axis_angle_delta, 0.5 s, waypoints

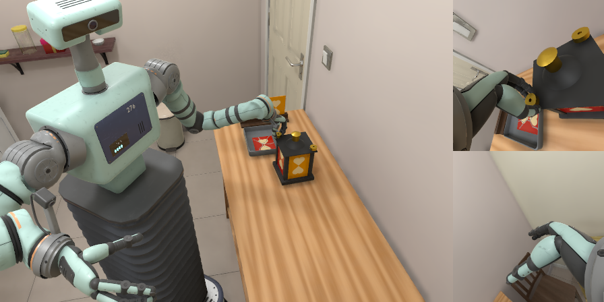R 446 -342 581, 61 75 -26, 77 -63 0, 81, tips 13 -10 103, 18 89 104, 3 90 105. L 311 544 179, -1 1 -100, -31 -95 0, 22, tips 13 -20 104, 20 -54 105, 5 -55 105. Base. Camera 709 -501 1008, -41 65 -63, 87 49 -6

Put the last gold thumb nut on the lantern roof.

right position: 0.0 0.1 0.0; rotation: -0.86 -0.19 -0.46 0.1
left position: -0.2 -0.1 -0.1; rotation: -0.02 0.00 -1.00 60.2; gripper: 0.7; thumb: 0.0 -1.3 -0.3; index: -0.1 0.6 -0.2; middle: 0.0 0.5 -0.2
base: 0.0 0.0 0.0
